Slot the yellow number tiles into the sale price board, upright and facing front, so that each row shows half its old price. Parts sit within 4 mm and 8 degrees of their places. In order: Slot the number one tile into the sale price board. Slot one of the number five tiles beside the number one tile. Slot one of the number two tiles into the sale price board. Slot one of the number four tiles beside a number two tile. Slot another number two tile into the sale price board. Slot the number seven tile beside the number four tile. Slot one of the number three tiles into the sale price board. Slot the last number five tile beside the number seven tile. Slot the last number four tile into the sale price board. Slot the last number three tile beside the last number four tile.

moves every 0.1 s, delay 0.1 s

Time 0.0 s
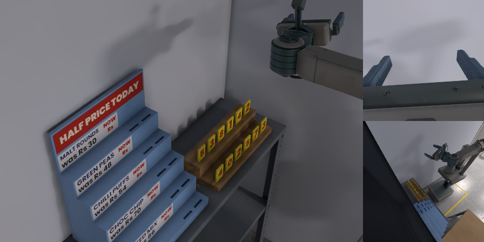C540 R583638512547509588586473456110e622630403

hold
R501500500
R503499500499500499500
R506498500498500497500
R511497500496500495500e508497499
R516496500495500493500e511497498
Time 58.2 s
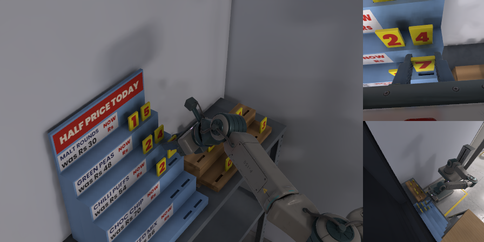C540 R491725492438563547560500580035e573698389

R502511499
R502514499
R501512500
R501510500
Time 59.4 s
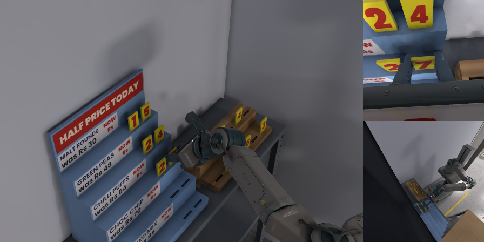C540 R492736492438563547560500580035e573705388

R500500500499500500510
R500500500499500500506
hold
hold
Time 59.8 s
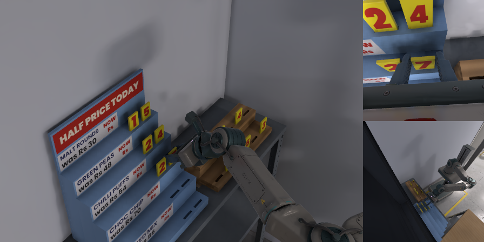C540 R492736492438564546560500580041e573705388

hold
hold
R506497496
R513494492500500500505
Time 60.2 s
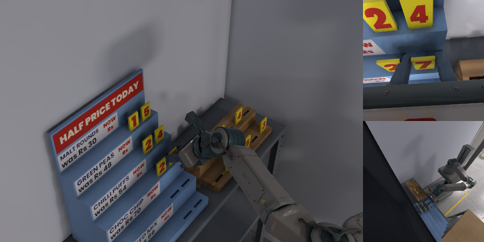C540 R492736492438564546560500580041e573704388

R524491489
R532491491500500499500
R537499508e505499493
R537509528e494505508
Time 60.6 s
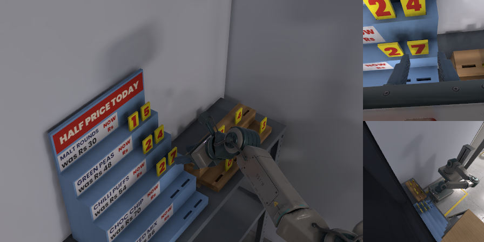C540 R502733488439564546560500580046e577702382

R534517542e485507522
R531518545e482505529
R528518545e481507532
R526519546e481509535
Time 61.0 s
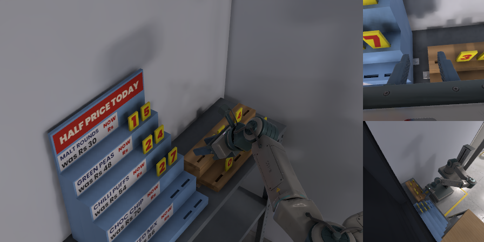C540 R516739504439564546560500580046e573704389

R523518543e482511538
R520517538e485510535
R514513529e489508529
R509509520
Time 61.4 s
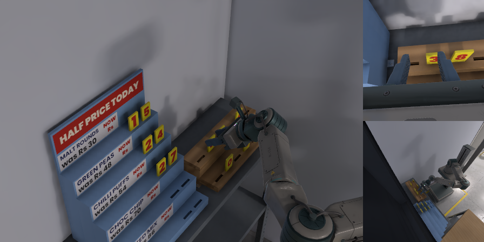C540 R525746520439564546560500580046e566708403

R505505510
hold
hold
hold
hold
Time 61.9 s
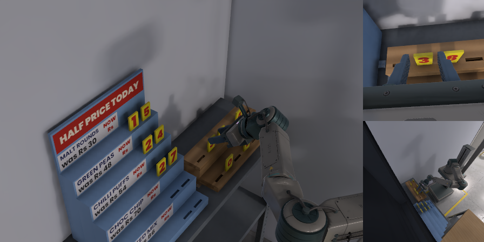C540 R527748524439564546560500580046e564709408

R497503501
R495508503
R493513505
R492515506
R493515505
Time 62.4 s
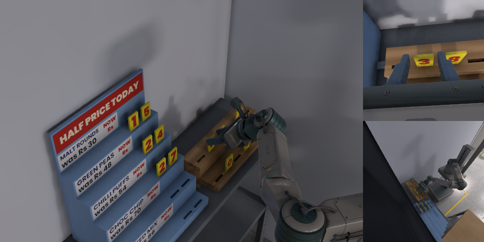C540 R525751525439564546560500580046e564711409

R495512504
R497507502
R499502501
hold
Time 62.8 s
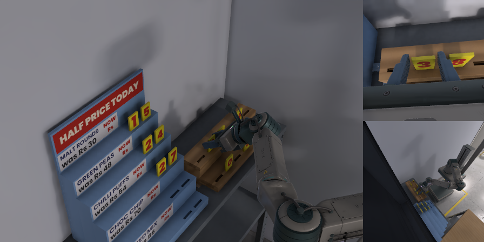C540 R522756526439564546560500580046e563713411

R500499500499500500460
R500500500499500500460
R500500500500500500460
R500500500500500500490
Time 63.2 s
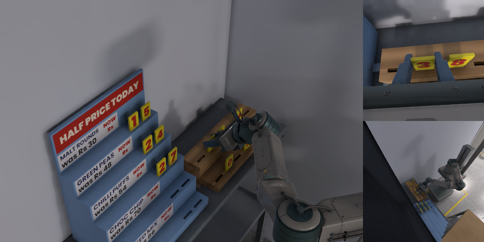C540 R522756526439565546560501580035e563713411

R500500500500500500490
R500500500500500500490
hold
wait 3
R500493500
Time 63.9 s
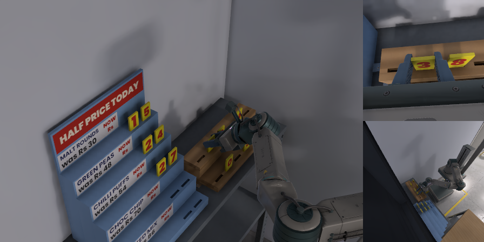C540 R522756526439565546560500580035e563713411

R500485500
R500473500e501486499
R500465497e502481496
R497459488e505477488
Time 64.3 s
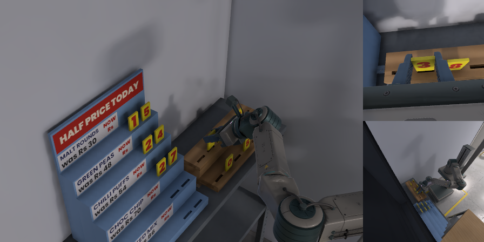C540 R522749526439565546560500580035e563710411

R493458476e509475478
R490471464e513485468
R486482455e517492460
R483493451e519499458
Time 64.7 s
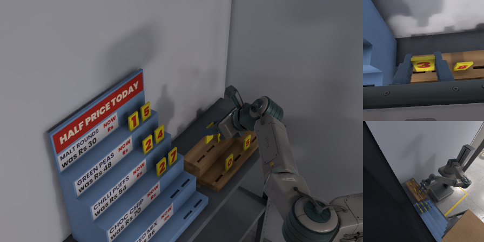C540 R519734515439565546560500580035e567701403

R480498450e519504462
R476503453e518508466
R473506455e517507471
R470510457e515509476
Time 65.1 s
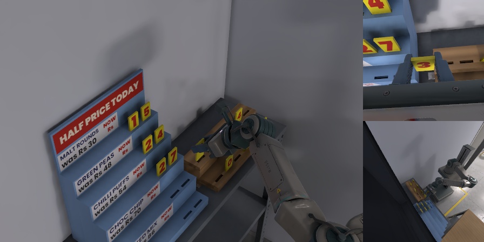C540 R510734496439565546560500580035e574702387

R468511459e513510480
R469511463e510510485
R473509469e506508491
R481506477e505505493
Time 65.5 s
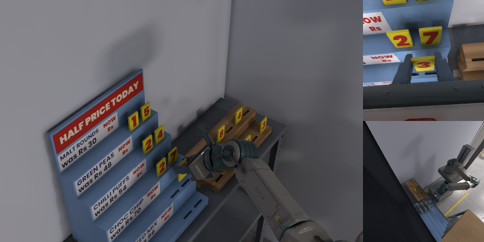C540 R497738480439565546560500580035e579706379

R487504485e503503496
R494503492e502503497
R498501497500499500500e499502501
hold
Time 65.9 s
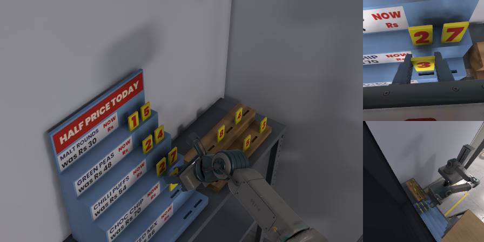C540 R493740475439565546560500580035e581708376

hold
R500499500
hold
R500501500
R501505500
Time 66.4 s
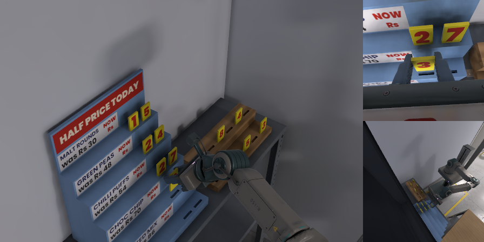C540 R493740475439565545560500580035e581708376

R502509499
R503511499
R502511500
R501510501
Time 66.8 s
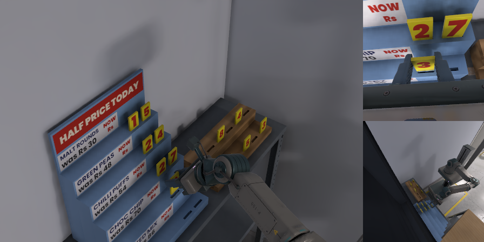C540 R493743474439565545560500580035e581710376

R500509501
R500509500
R500510500
R500511500
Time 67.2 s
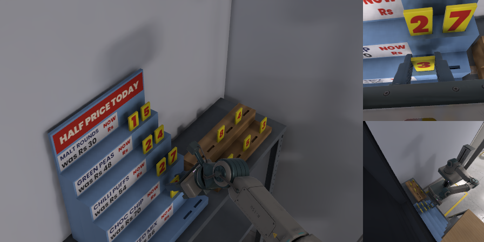C540 R493747474439565545560500580035e581711376

R500510500e500508499
R500507500e500506499
Re501504499
hold
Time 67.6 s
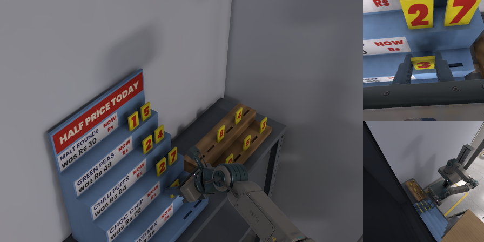C540 R493751474439565546560500580035e581714376

hold
hold
R500500500500500500510
R500500500500500500506
hold
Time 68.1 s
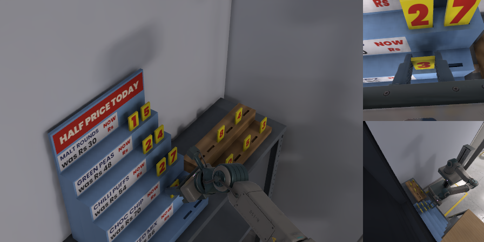C540 R493751474439565546560500580040e581715376

hold
hold
hold
R506497496
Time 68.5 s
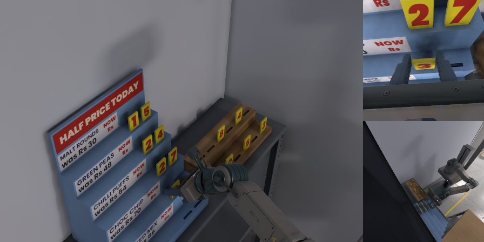C540 R493751474439565546560500580041e581715376

R514493492500500500505
R527489489
R536489492e517495482
R541495510e508500492
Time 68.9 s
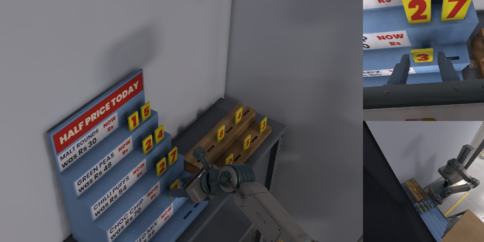C540 R498749472439564546560500580046e585713372

R541503529500501499500e496505504
R540509543e485507515
R538509544
R539509545
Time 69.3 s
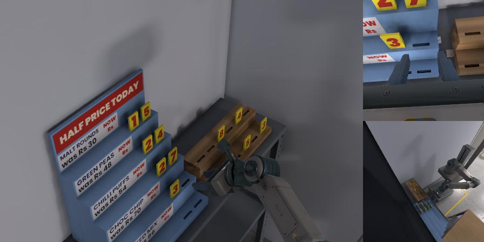C540 R515749480439565546560500580046e585714371

R538509545e477511531
R538509545e476512534
R538509544e476511538
R538510544e476508542
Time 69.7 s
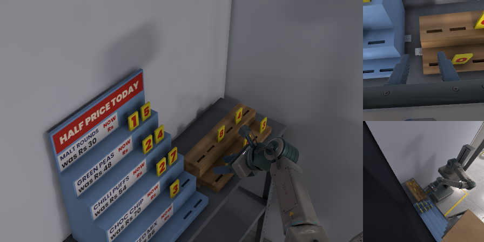C540 R531752498440565546560500580046e576717383

R537508546e476508548
R535509547e477506554
R533509548e479506556
R528507546e483505556
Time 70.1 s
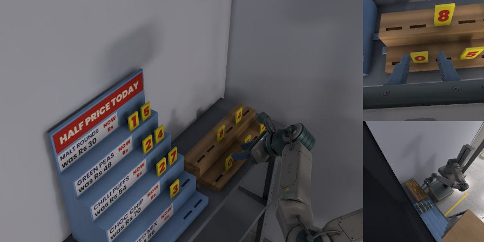C540 R546756516440565546560500580046e567721402

R524507543e488507553
R517505533
R511503523
R505501511500500500500
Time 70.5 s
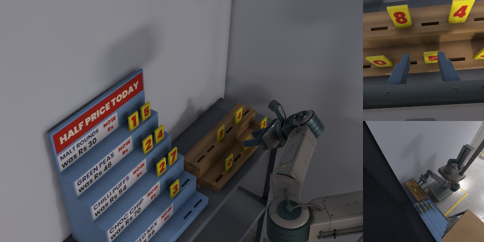C540 R556759533440565546560500580046e561723422

hold
hold
hold
hold
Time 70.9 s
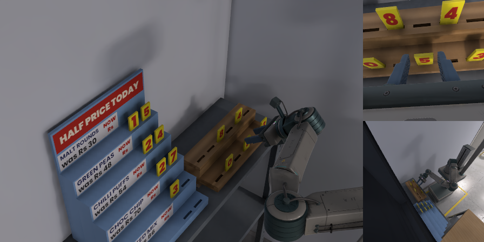C540 R557759535440565546560500580046e561723426

R498504502
R496509504
R493514505
R493516506
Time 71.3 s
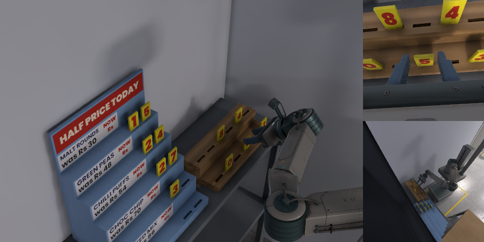C540 R556761536440565546560500580046e561724426

R493514505
R495512504
R497507502
hold
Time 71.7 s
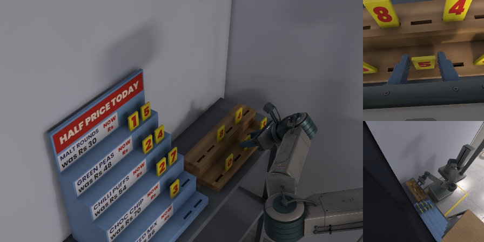C540 R553767538440565545560500580046e561726427

hold
R500499500500500500460
R500500500500500500460
R500500500500500500465
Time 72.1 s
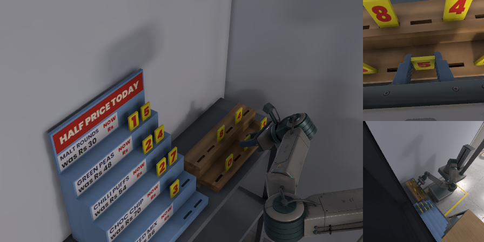C540 R553767538440565546560500580035e561727427

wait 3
R500493500e500499501
R500484500e499493500
R499471499e498484499
R497462497e498478497
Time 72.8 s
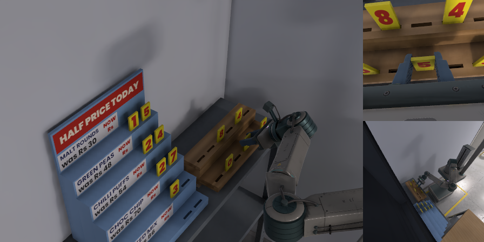C540 R553764538440565546560500580035e561726427

R490458490e500477489
R481459482
R471468472
R464478466e508490460
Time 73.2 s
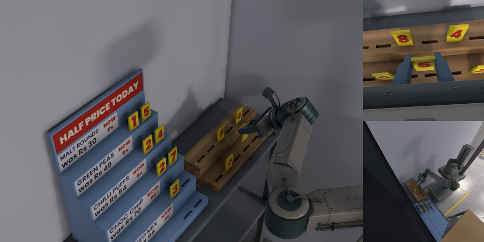C540 R549748535440565546560500580035e561716423

R461486463e510496457
R461490462e512499459
R461492462e513499461
R461494461e514500464
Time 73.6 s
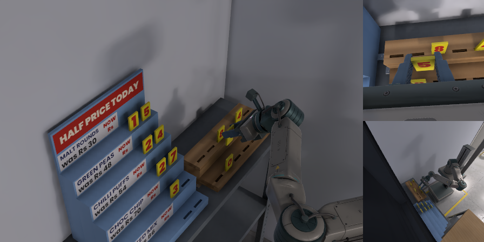C540 R534741521440565546560500580035e565713406

R462496460e515501466
R463497459e515502470
R463498459e515502472
R463499460e514502476
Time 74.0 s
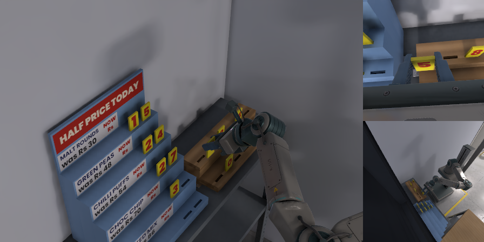C540 R518740505440565546560500580035e571714392

R467500462e513503479
R471501466e511502483
R478501474e508503488
R485500483
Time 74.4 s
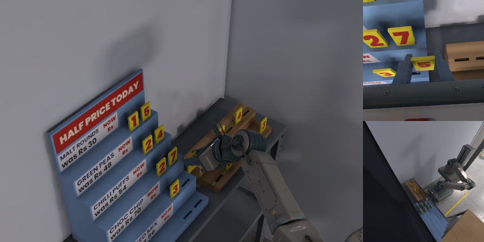C540 R504740490440565546560499580035e576715383

R494500492
R498500497
hold
hold
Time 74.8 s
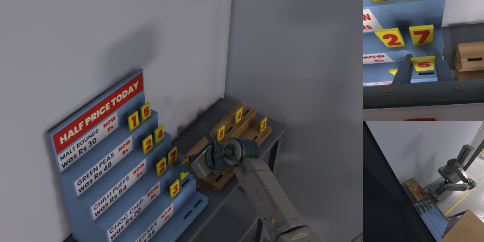C540 R500740485440565546560500580035e577715381

hold
R501505500
R502510500
R502513500
R502512500
R501511500
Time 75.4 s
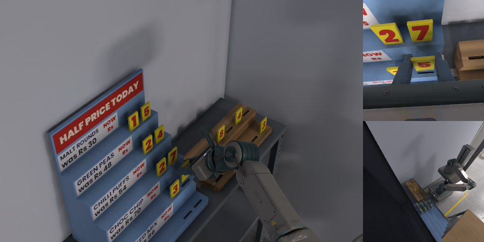C540 R501743485440565546560500580035e578717380

R500509500
R500509500
R500510500
R500511500e501510500
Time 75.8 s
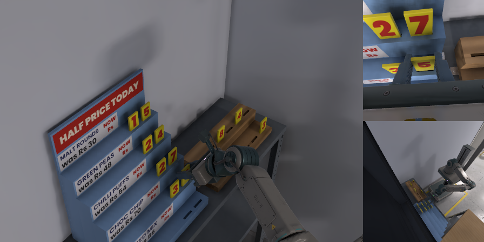C540 R501747485440565546560500580035e578719380

R500511500
hold
R501503500
hold
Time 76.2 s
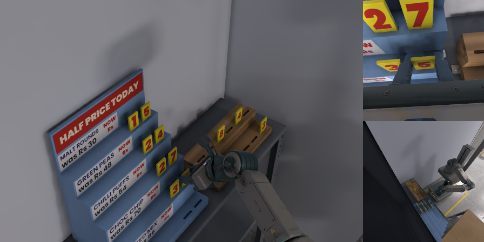C540 R501751485440565546560500580035e578722380

hold
R500500501
R500500501500500500510
R500500501500500500506
R500500500
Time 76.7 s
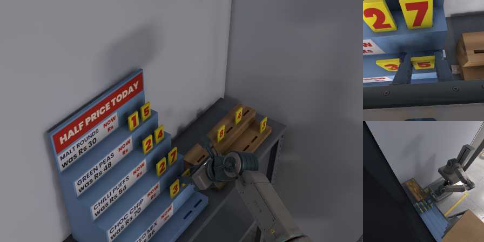C540 R501751485440565546560500580040e578722380

hold
hold
hold
R505497497
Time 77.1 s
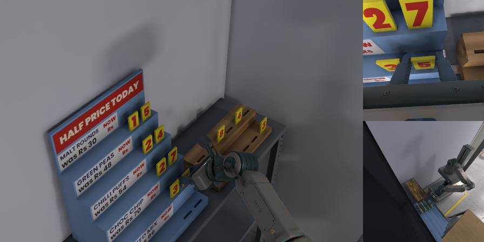C540 R501751485440565546560500580041e578722380

R511495493
R522490488
R529488490499500500505e512494484
R533489508e502495497
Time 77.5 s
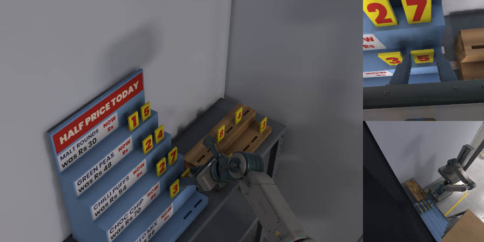C540 R505749482439565546560500580041e581721377

R531494530e489497513
R528497545e479499528
R526499548
R525499548
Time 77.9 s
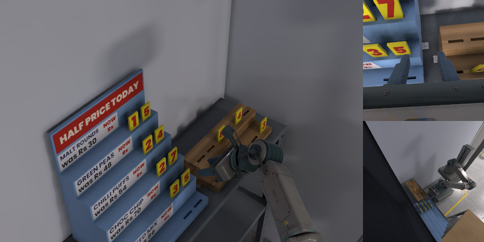C540 R518746491439566545560501580046e578720380

R524500549e476496541
R525500549e478498542
R525499549e479498547
R524498548e481495547
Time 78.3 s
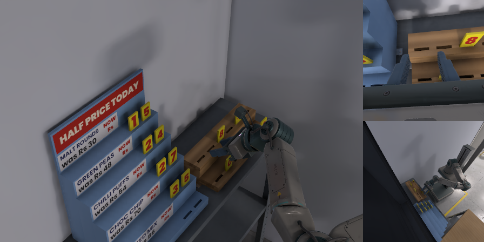C540 R528746510440566545560500580046e569718396

R524500548500500499500e484498550
R524499548e486496551
R525500549e489497552
R524504549e492499554
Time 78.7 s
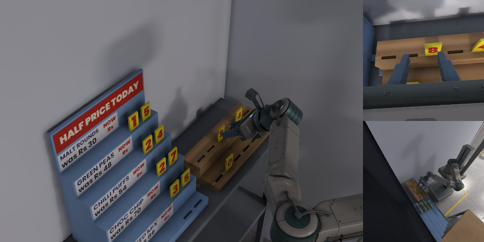C540 R538745529440566545560500580046e562717416

R522501548e495496552
R521505544e498501548
R518503539
R513503529
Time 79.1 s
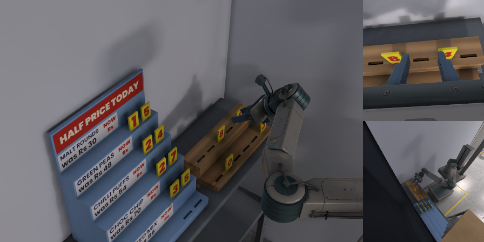C540 R548747548440566545560500580046e560716437

R509502520
R504501509
R502500503
hold
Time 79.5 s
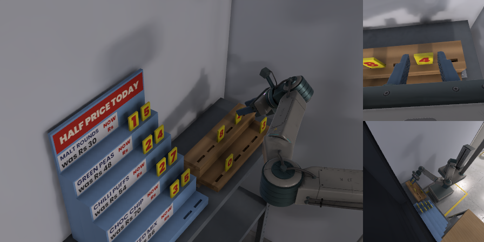C540 R552748557440566545560500580046e561716447

hold
hold
R497505501
R495509503
R493514505
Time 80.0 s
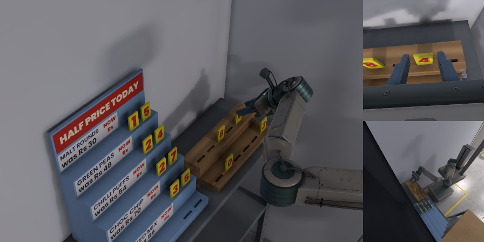C540 R551749558440566545560500580046e561716447

R492515506
R492515505
R494513504e501511502
hold
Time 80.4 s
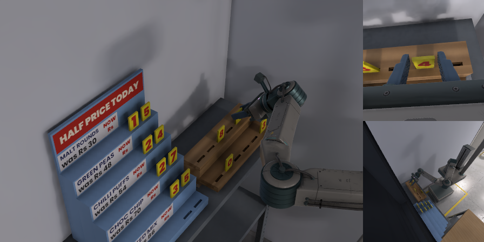C540 R548755560440566545560500580046e561719447

hold
R500500500
R500500500500500500460
R500500500500500500460
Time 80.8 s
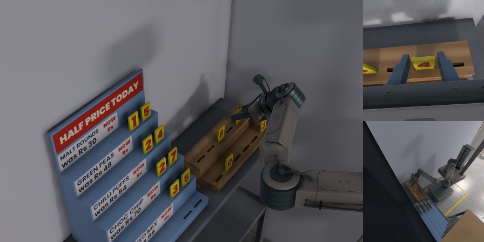C540 R548756560440566545560500580041e561721448

R500500500500500500490
R500500500500500500490
R500500500500500500490
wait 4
R500492500
R500483500
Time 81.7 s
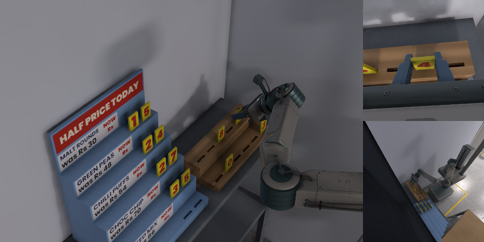C540 R548756560440566545560500580035e561721448

R500470498
R499462494
R493461480
R488468465e498487466
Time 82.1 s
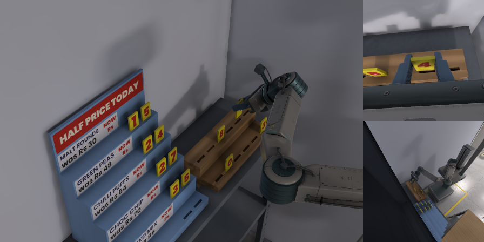C540 R547743559440566545560500580035e561714447

R483485452e499499452
R482500448e501508445
R481508447e504509443
R482510446
